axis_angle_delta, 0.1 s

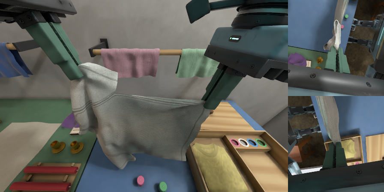R 361 -133 353, -5 14 -99, 100 -1 -5, 3. L 366 114 417, -4 -26 -96, -100 2 4, 4. Base. Head 0 38. Camera 215 0 480, 79 0 -61, 0 -100 0

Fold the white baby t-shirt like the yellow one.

right position: -1.2 0.0 1.2; rotation: 0.32 0.95 0.00 1.6; gripper: 0.0
left position: -1.1 0.0 1.0; rotation: -0.44 0.87 -0.22 2.3; gripper: 0.1
base: 0.0 0.0 0.0
head: 0.0 0.1
